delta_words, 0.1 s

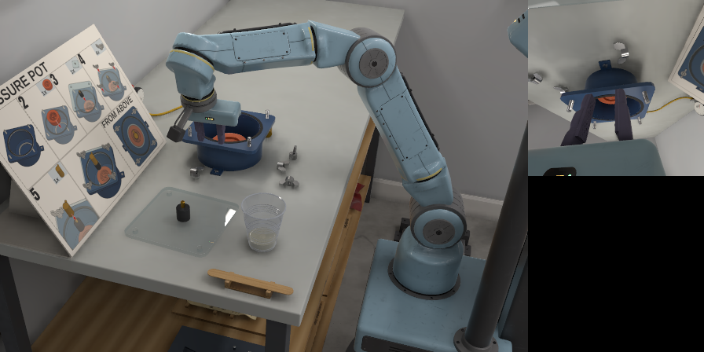R -103 633 1112, 6 97 26, -98 0 21, 31. Camera 732, 2 55 84, 100 -3 0

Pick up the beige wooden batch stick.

R left 25 down 36 near 13 tipaway 0
